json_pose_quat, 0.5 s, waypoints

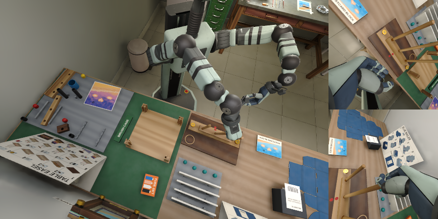R 606 -55 303, -19 17 -97, 98 7 -18, 0, tips 29 55 85, 17 35 54, 5 34 54, -8 32 49. L 474 141 244, -32 -91 -27, -39 -14 91, 20, tips 12 -23 105, 18 -55 105, 3 -55 105, -10 -56 102. Base. Camera 687 -414 962, -38 17 -91, 34 94 3
{"right": {"position": [0.606, -0.055, 0.303], "rotation": [0.130, -0.682, -0.719, 0.005], "gripper": 0.000, "thumb": [0.029, 0.055, 0.085], "index": [0.017, 0.035, 0.054], "middle": [0.005, 0.034, 0.054], "ring": [-0.008, 0.032, 0.049]}, "left": {"position": [0.474, 0.141, 0.244], "rotation": [0.602, 0.755, -0.260, -0.002], "gripper": 0.020, "thumb": [0.012, -0.023, 0.105], "index": [0.018, -0.055, 0.105], "middle": [0.003, -0.055, 0.105], "ring": [-0.010, -0.056, 0.102]}, "base": [0.000, 0.000, 0.000]}

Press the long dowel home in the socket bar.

{"right": {"position": [0.603, -0.052, 0.291]}, "left": {"gripper": 0.019, "index": [0.018, -0.056, 0.105]}}
